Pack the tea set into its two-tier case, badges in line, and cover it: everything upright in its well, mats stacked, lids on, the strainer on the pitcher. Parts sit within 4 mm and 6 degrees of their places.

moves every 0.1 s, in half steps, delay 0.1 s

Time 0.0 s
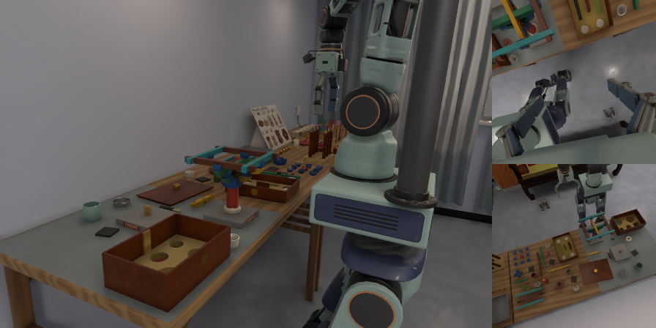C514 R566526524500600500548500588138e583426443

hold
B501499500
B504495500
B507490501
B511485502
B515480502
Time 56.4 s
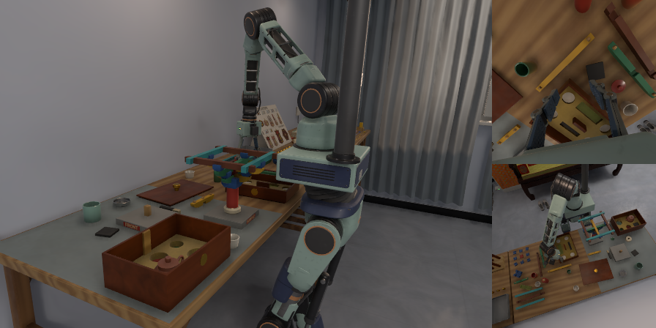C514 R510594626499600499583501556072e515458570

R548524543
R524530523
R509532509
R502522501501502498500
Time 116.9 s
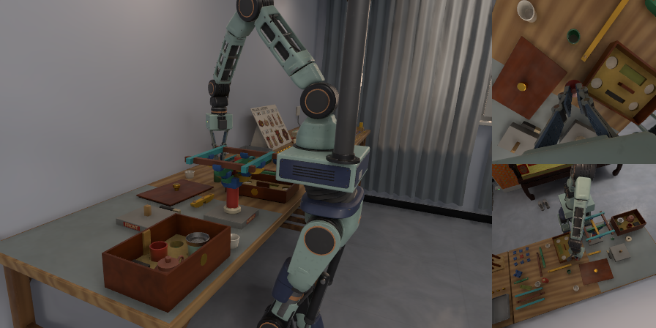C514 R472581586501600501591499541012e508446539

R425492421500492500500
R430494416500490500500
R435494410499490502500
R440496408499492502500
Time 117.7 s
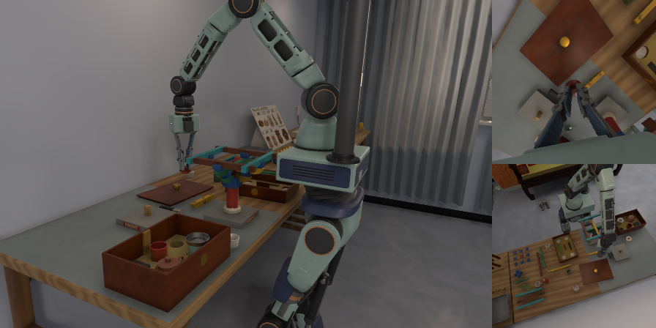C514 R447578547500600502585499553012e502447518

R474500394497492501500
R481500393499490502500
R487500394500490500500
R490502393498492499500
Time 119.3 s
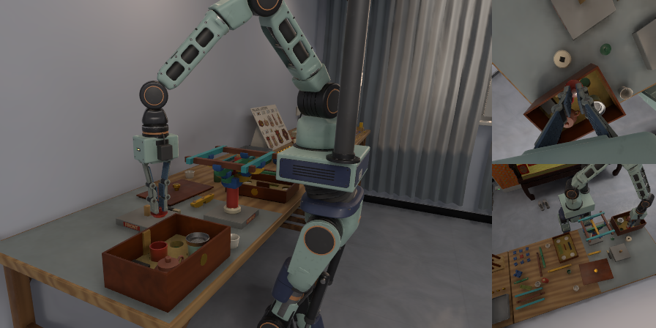C514 R450582454500600501570499571012e511453476

R514518431
R510524452
R504530478497498501500
R502532492
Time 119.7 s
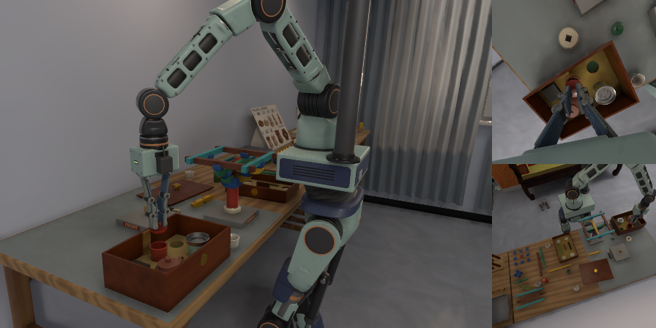C514 R452588442500600500568500573012e511457470

R499522502500500500500
hold
R500500500
hold
R500502500
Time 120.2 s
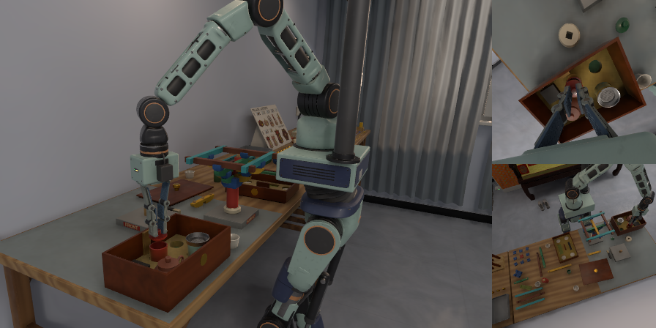C514 R452589442500600501568500573012e510459469

R500512500
R501524498
R501524498
R498518499
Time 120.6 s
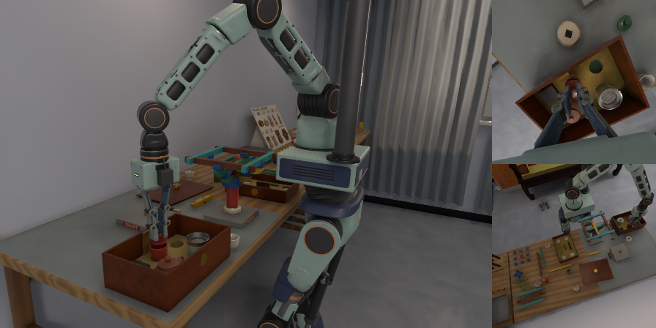C514 R452593442500600501568499573012e508461468

R500516500
R500516500
R500508500
hold
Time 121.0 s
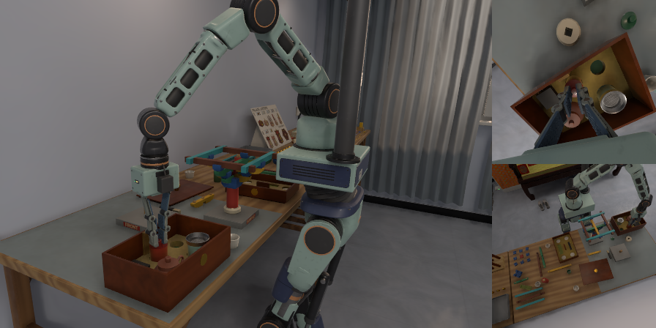C514 R452596442500600500568500573012e507462467

hold
R500502500500500500513
hold
hold
R500502500
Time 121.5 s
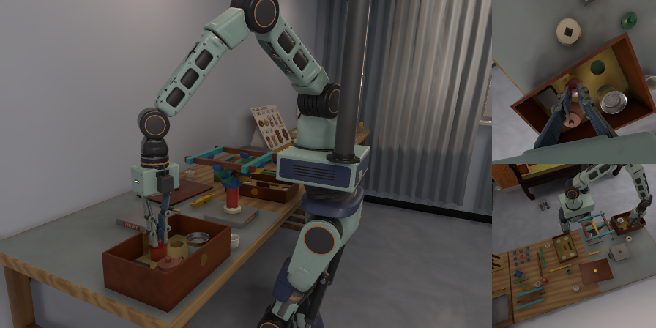C514 R452596442500600500568500573023e507462468

hold
hold
R500490500
R500470500
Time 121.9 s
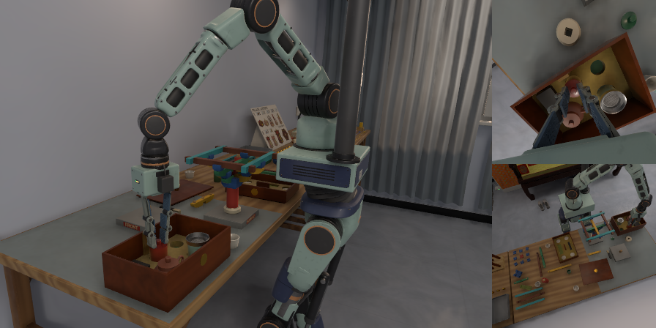C514 R452596442500600500568500573025e507462468

R496452507
R494446522
R486450547
R477460574
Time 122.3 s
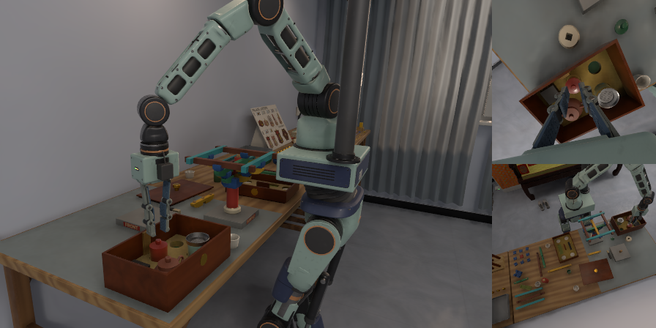C514 R451586445500600500568500573025e510455473

R473474591501500498503
R471484600
R472490602500498500505
R471494604e484492541
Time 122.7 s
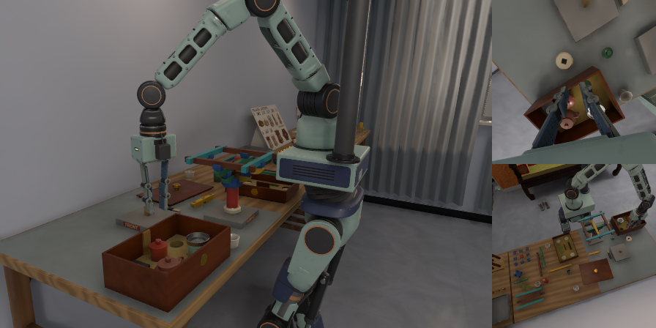C514 R445581465500600500568499573030e507451484

R474496603500500500504e483496539
R476500604e481498544
R480502604502500501503e479498548
R483504603e481500548
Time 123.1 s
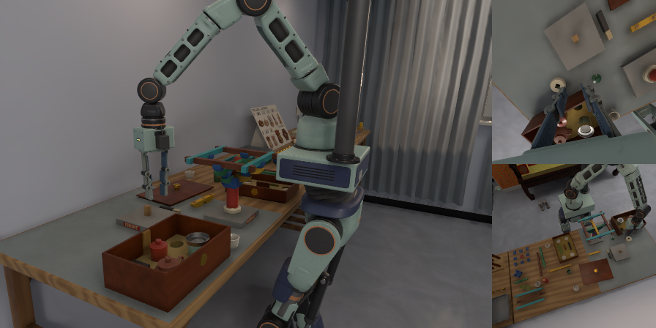C514 R440580488500600500568500574036e503450493

R485504604500500500504e482502547
R488504606e482504547
R493506606501498498503e483502549
R497508606
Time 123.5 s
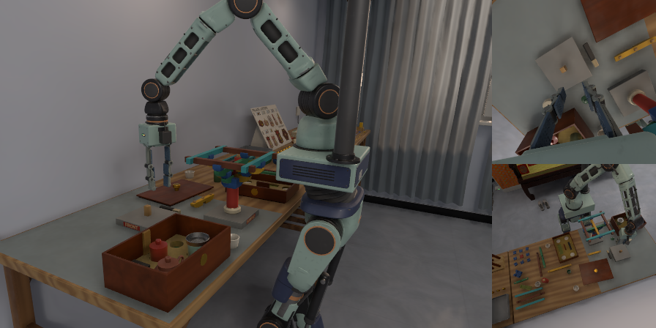C514 R437581511500600500567500574044e499450505

R503510604502500501504
R506510605
R511510605500500500503
R514510603
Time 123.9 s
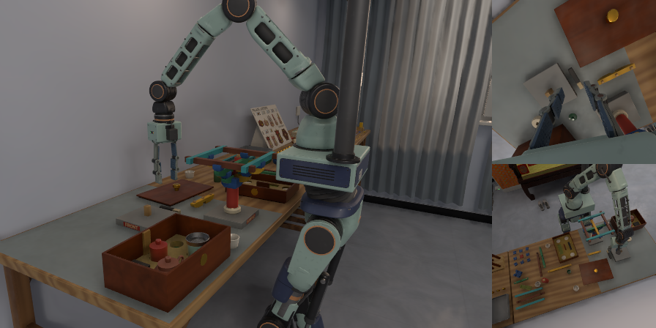C514 R438583537500600500567500574052e497452516

R519510603502500501504
R523510603
R529512601500500500503
R533514601
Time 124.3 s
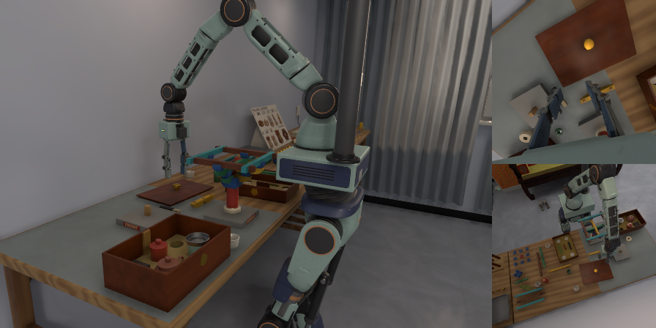C514 R442585556500600500567500574058e496453529

R536514600
R537512601502498501500
R541512598
R544514597
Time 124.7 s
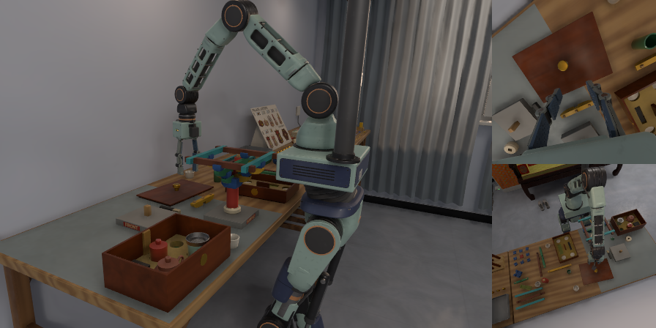C514 R450588578500600500566500575060e498455542

R547514594
R546514592
R550514594
R551514592
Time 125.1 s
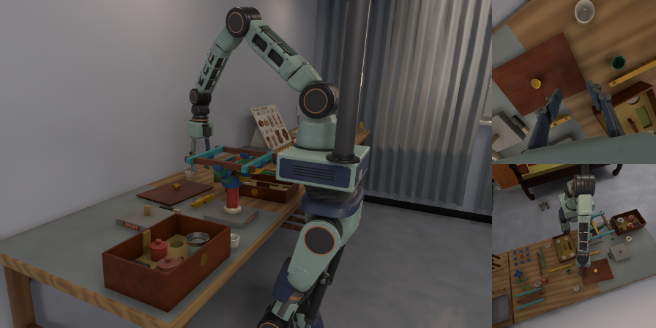C514 R460591599500600500566500575060e501459555

R547512585e513522546
R544512575
R534510559
R524508543
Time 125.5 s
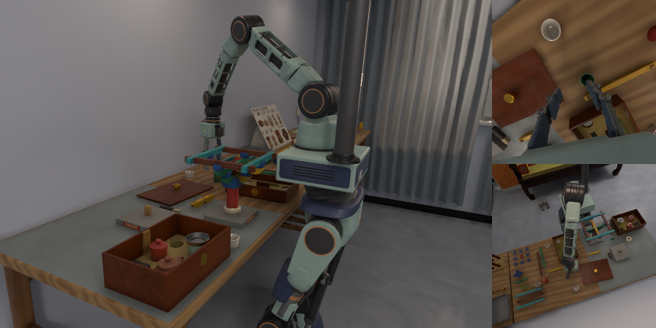C514 R470594616500600500566500575060e504463565

R515504525
R506502510
hold
hold
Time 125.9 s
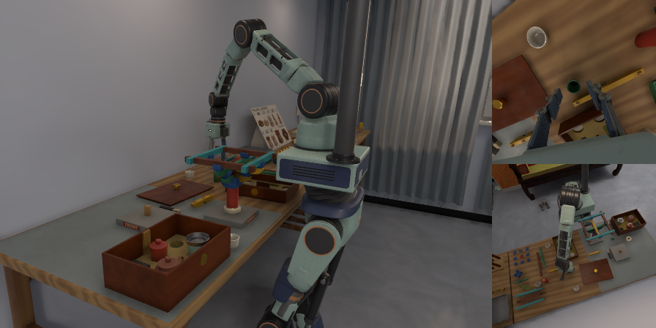C514 R472595621500600500566500575060e505464567

hold
R500512500
R500526500
R500536500499498497500
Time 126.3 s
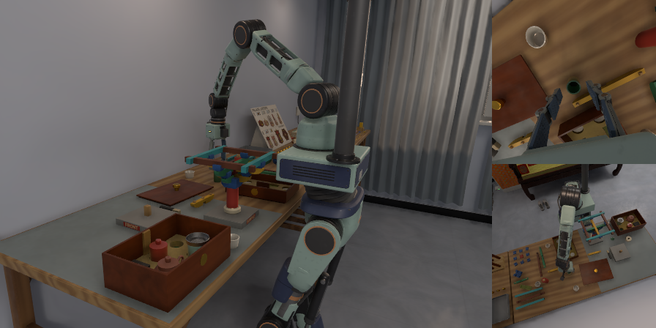C514 R472598621500600500566500575059e505465567

R498536499
R499532497500500500500
R500524500
R502512501
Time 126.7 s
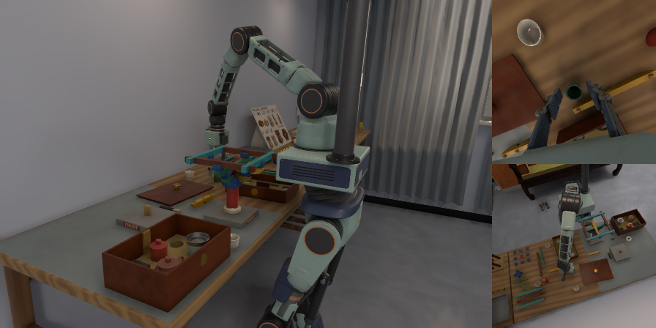C514 R472605621501600500566499575060e503470570

hold
hold
R500500500500500500460
R500500500500500500460
R500500500500500500460
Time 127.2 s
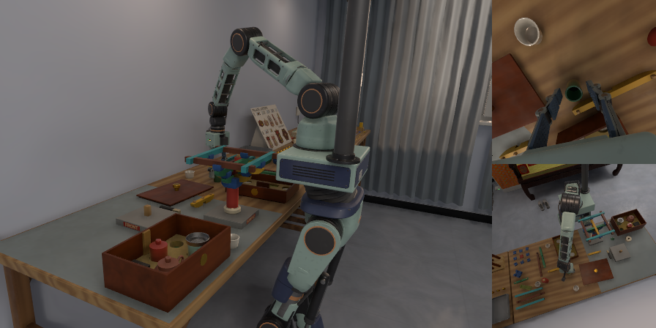C514 R472605621501600500566500575053e503470570

R500500500500500500460
R500500500500500500464
hold
hold
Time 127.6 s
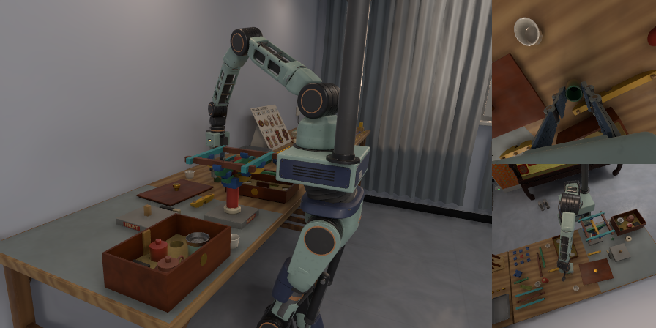C514 R472605621501600500566500575035e503470570

hold
R498478499
R496454494
R485438475
R474432454
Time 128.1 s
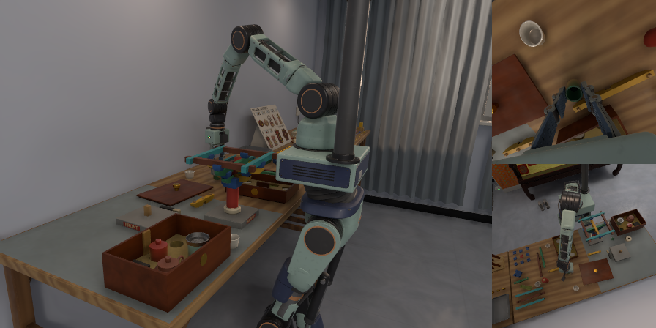C514 R472599620500600500566500575035e504464566

R463434435
R456442425500502500500
R451448418
R453454415498502499500
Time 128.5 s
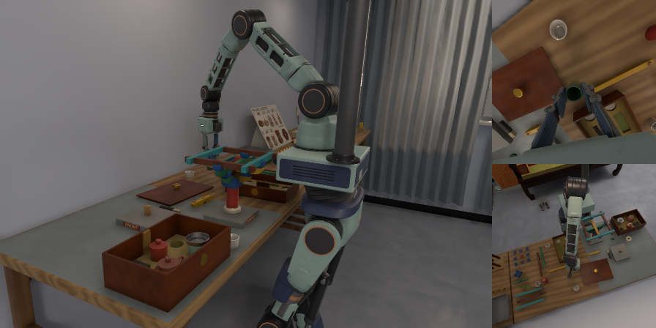C514 R463585605500600501566499575035e504455553

R452456412498502499500
R455458411498504499500
R456460407
R459464406500502500500
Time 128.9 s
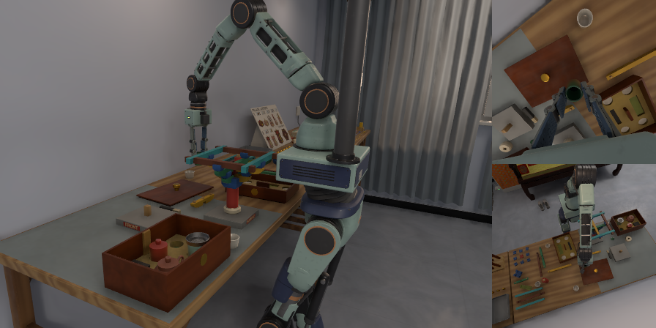C514 R452574583501600500568499573035e504449540

R461466403500502500500
R463468402
R470472403498502499500
R473472400498504499500
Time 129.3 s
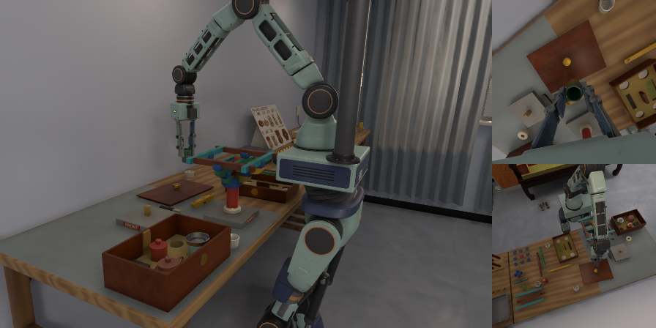C514 R445568565501600501569499572035e506445528

R479474396e511484445
R485476395500502500500
R489482395
R495484393499502502500
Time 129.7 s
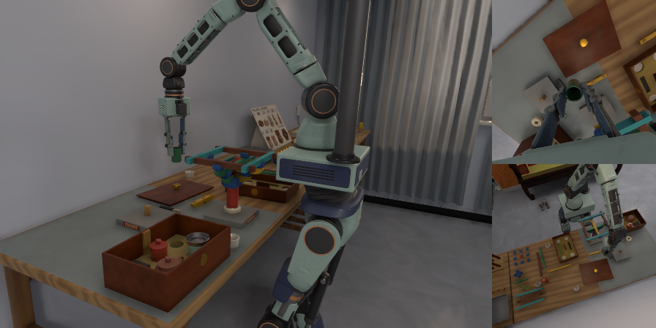C514 R441563542501600501571499571035e509442517

R502486392497504501500
R506486392
R510492393498502499500
R516496394500502500500
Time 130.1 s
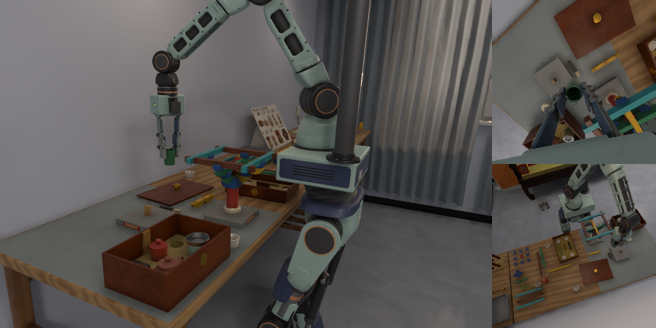C514 R442560516500600500572500569035e513439508

R521500394500502500500
R525504394500502500500
R529510396498502499500
R530516397498502499500
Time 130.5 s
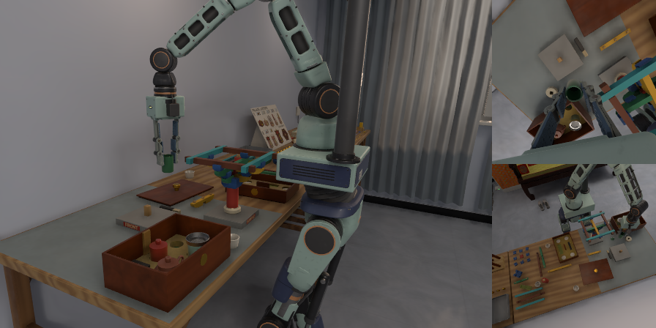C514 R446560496500600501573499568035e517438500

R533526400498504499500
R533536405
R533548409
R530558417500502500500
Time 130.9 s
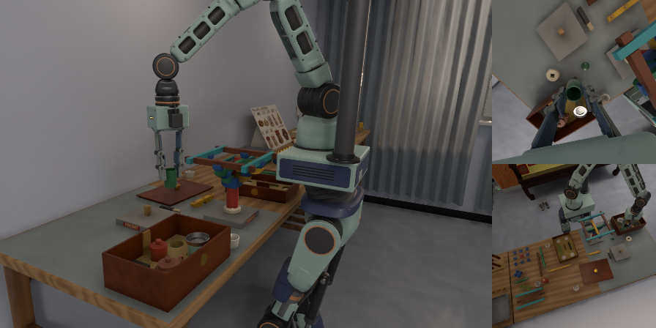C514 R454567474501600500575499567035e517441491

R525574434
R521586448
R512586470497500501500
R504578487
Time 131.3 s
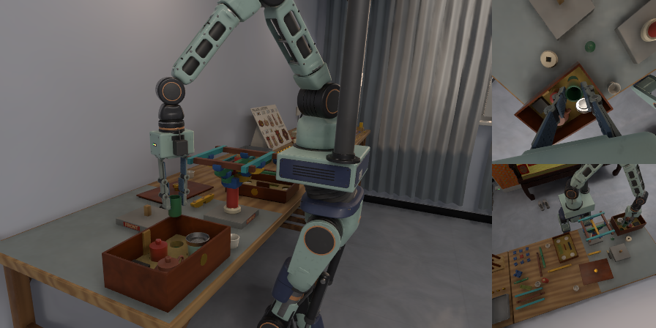C514 R459584461501600501575499566035e511449481

R500558496
R500540500
R499520502
hold
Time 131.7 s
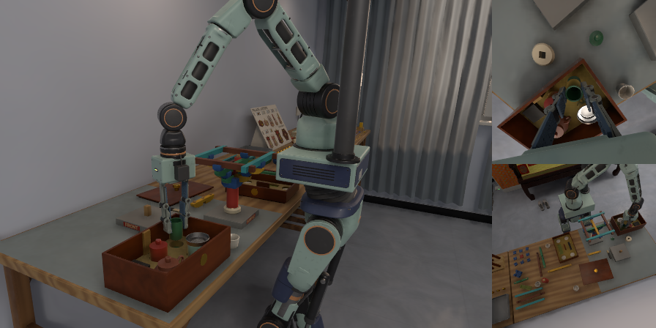C514 R459596460501600500575500566035e506454479

hold
hold
hold
R502510501
R502518501502500501500
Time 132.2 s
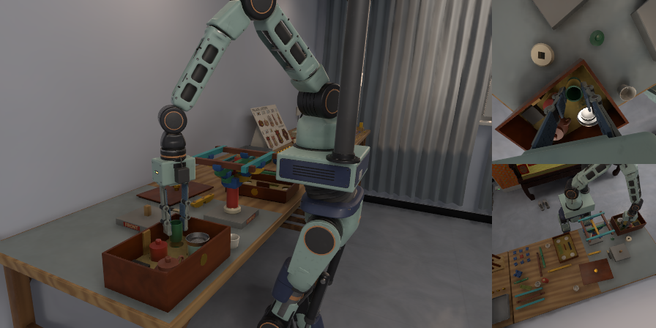C514 R459596460500600500575500566035e506455479

R500518500
R499514497
R500512500
R500516500
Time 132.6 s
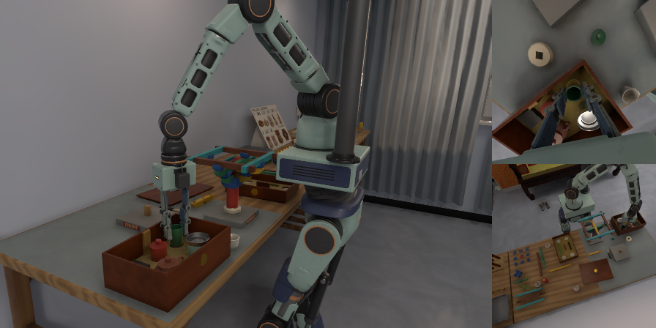C514 R459600460500600500575500566035e505457477

R500518500
R500518500
R500510500
R502504501
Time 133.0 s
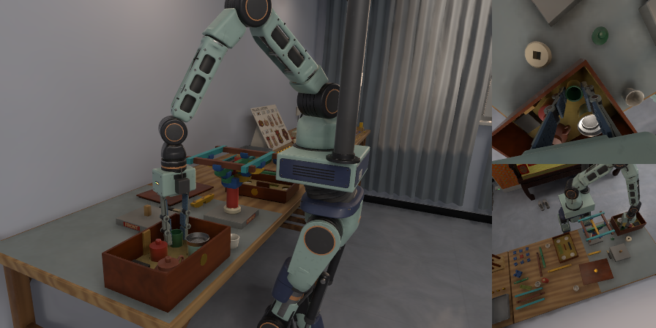C514 R459603460500600500575500566035e503459477

hold
hold
hold
R500500500500500500510
hold
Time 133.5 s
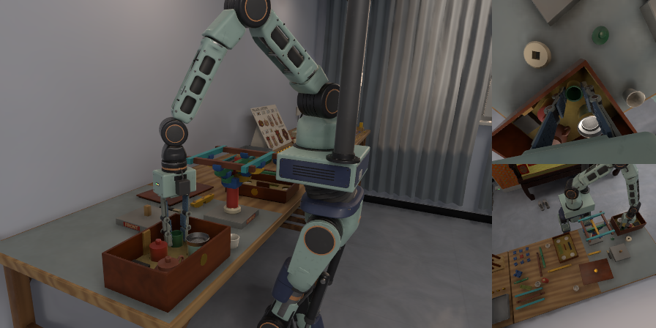C514 R459603460500600500575500566035e503459477

hold
hold
R500496500
R500478500
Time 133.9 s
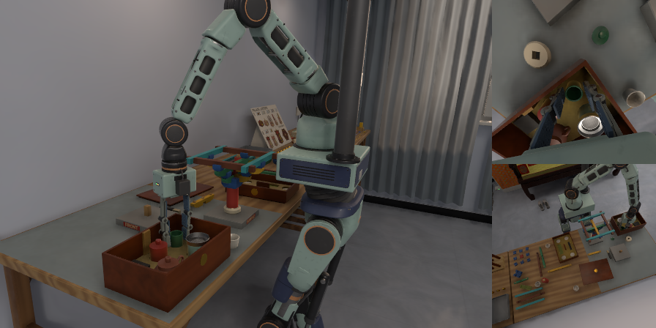C514 R459603460500600500575500566045e503459477

R500454500
R500432500
R499424502
R492436512502506501500
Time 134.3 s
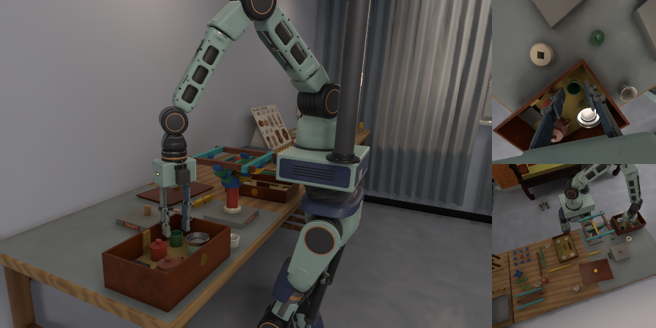C514 R459590460500600500575500566045e510451480

R483456521505514503496
R474474534507524504500
R471488546509530504494
R471498555512534508500
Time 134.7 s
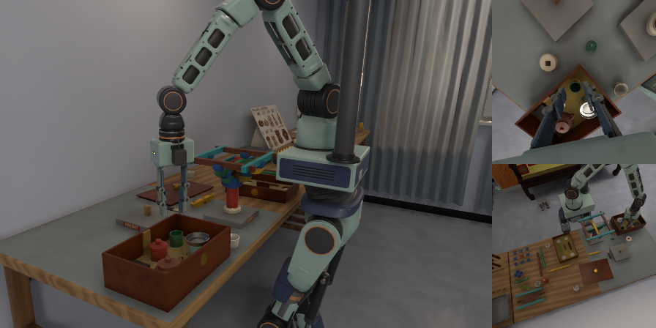C514 R455583466498600504583500555039e513448481

R480504555513536506496
R492510556513538506500
R503514557513536506500
R517522557513536504500
